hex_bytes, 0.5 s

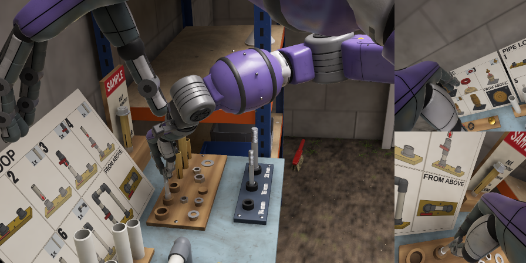R -108 510 823, 0 100 0, -62 0 78, 0, tips 15 34 124, 16 54 126, 7 44 68, -10 40 60. L -103 149 345, 0 100 0, 100 0 8, 96, tips 15 12 123, 21 -106 124, 4 -106 125, -13 -107 122. Base. Camera 597, -3 45 89, 100 7 0

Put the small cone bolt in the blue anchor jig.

57F5246E1800800800FFF8018147FD8027EF8048008077F48008157F3800800800800800800000800800800800800800800800800800800800800800800
